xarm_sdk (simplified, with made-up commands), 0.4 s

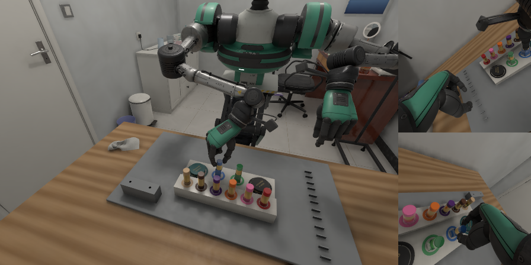R 518 -22 879, 2 0 -100, 64 -77 1, 11, tips 15 28 124, 16 62 126, 6 45 63, -10 42 56, -22 42 51. L 427 243 971, -1 -1 -100, -100 -1 1, 15, tips 15 -26 125, 16 -68 126, 6 -43 74, -10 -40 66, -21 -39 60. Base. Camera 928 51 1292, -77 -26 -59, -32 95 0
right.set_servo_cartesian([517.8, -21.8, 878.9, 179.2, -0.8, 40.0])
right.set_gripper_position(94)
right.move_thumb(15.0, 27.8, 124.1)
right.move_index(15.8, 61.8, 125.9)
right.move_middle(6.5, 44.9, 62.8)
right.move_ring(-10.2, 41.6, 56.0)
right.move_little(-22.0, 41.8, 50.5)
left.set_servo_cartesian([426.7, 243.1, 970.9, 179.4, -0.5, -89.5])
left.set_gripper_position(131)
left.move_thumb(14.9, -26.0, 124.5)
left.move_index(15.6, -68.3, 125.6)
left.move_middle(6.1, -43.4, 74.0)
left.move_ring(-9.8, -40.0, 66.2)
left.move_little(-20.9, -39.1, 59.5)
base.move(0.0, 0.0, 0.0)

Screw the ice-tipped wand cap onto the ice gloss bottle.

right.set_servo_cartesian([518.2, -21.1, 878.7, 179.3, -0.6, 55.6])
right.set_gripper_position(146)
right.move_thumb(14.4, 25.6, 124.2)
right.move_index(14.8, 68.9, 125.9)
right.move_middle(6.5, 43.9, 68.1)
right.move_ring(-10.2, 40.3, 63.7)
right.move_little(-22.1, 39.6, 54.7)
left.set_servo_cartesian([426.4, 243.0, 971.1, 179.4, -0.5, -89.5])
left.move_thumb(15.1, -25.9, 124.5)
left.move_index(15.5, -68.0, 125.5)
left.move_middle(6.0, -43.3, 74.0)
left.move_ring(-9.9, -40.1, 65.5)
left.move_little(-20.7, -39.1, 59.7)
base.move(-0.1, 0.0, 0.0)
